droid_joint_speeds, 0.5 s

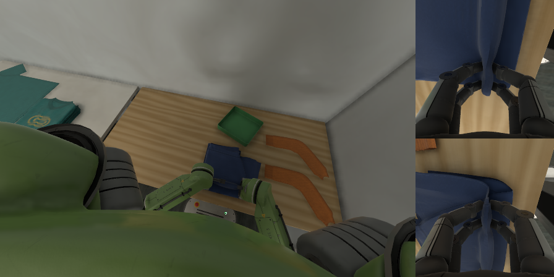R joints -29 -55 32 123 139 110 -7, 251 -133 56, 20 0 -98, -98 0 -20, 4, tips 18 -7 144, 18 12 145, -18 11 145, -18 -11 145. L joints -47 -54 45 110 29 -113 84, 254 65 57, 20 -1 -98, -98 -1 -20, 3, tips 18 12 144, 18 -7 144, -18 -8 144, -18 11 145. Torso joints 742. Base. Camera 94 17 791, 47 12 -88, 26 -97 0

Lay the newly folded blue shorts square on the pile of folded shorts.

[-0.06, -0.03, -0.04, 0.02, 0.04, -0.07, 0.10, 1.00, 0.000, 0.000, 0.000, 0.000, 0.000, 0.000, 0.000, 0.000, 0.000, 0.000, 0.000, 0.000, -0.01, 0.00, -0.03, 0.00, -0.01, 0.01, -0.01, 1.00, 0.000, 0.000, 0.000, 0.000, 0.000, 0.000, 0.000, 0.000, 0.000, 0.000, 0.000, 0.000, 0.000, 0.000, 0.000, 0.000]
